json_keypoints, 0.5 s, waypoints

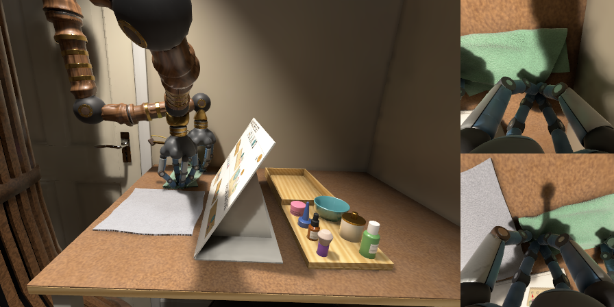R 462 105 24, 2 6 -100, 93 37 4, 28, tips 0 -28 178, 14 0 179, 1 19 179, -5 0 181. L 541 265 22, 0 0 -100, -52 85 0, 1, tips 0 10 180, 11 1 169, 2 -11 180, -9 -6 177. Base. Camera 505 -675 349, 17 95 -27, 99 -17 4
{"right": {"points": [459.9, 97.9, 143.9, 440.2, 96.2, 23.1, 484.7, 113.8, 25.1], "thumb": [0.0, -28.4, 178.1], "index": [14.5, -0.1, 178.9], "middle": [1.2, 19.1, 178.7], "ring": [-4.8, -0.1, 181.3]}, "left": {"points": [541.4, 264.8, 141.8, 536.0, 273.5, 21.8, 546.9, 255.8, 21.8], "thumb": [0.0, 9.8, 179.8], "index": [11.3, 0.9, 168.9], "middle": [2.5, -10.7, 179.7], "ring": [-8.5, -6.1, 177.3]}, "base": [0.0, 0.0, 0.000]}

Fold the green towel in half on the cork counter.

{"right": {"points": [459.5, 97.9, 140.5, 452.8, 101.2, 20.3, 471.4, 108.6, 21.1], "thumb": [0.0, -3.1, 163.2], "index": [-24.5, -0.1, 148.9], "middle": [0.2, -18.9, 150.7], "ring": [35.0, -0.3, 146.9]}, "left": {"points": [541.4, 265.2, 139.5, 536.2, 273.7, 19.5, 546.7, 256.7, 19.5], "thumb": [0.0, -20.9, 157.8], "index": [-4.5, -0.4, 158.0], "middle": [0.2, 29.5, 146.1], "ring": [27.5, -0.1, 148.3]}, "base": [-0.1, 0.0, 0.000]}
